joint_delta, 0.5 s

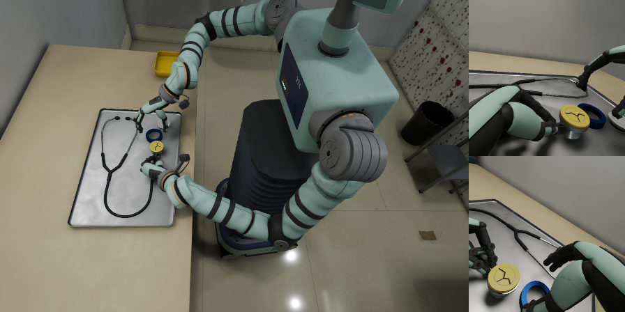R joints 51 47 -57 120 50 -85 112, 477 -73 860, 5 33 -94, 100 -4 4, 61, tips 12 2 105, 18 76 105, 3 76 105. L joints 18 14 -19 102 65 -58 48, 474 12 821, -9 -83 -55, -99 11 0, 0, tips 13 -35 105, 14 -47 106, 5 -38 52. Torso joints 231. Base. Camera 396 479 1561, -20 -51 -83, -98 16 13

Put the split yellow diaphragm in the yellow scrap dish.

R301447602514232781614501t500500500i500500500m501501500 L500499499496500502497500t507459471i511543468m500501501 T501 B500500500
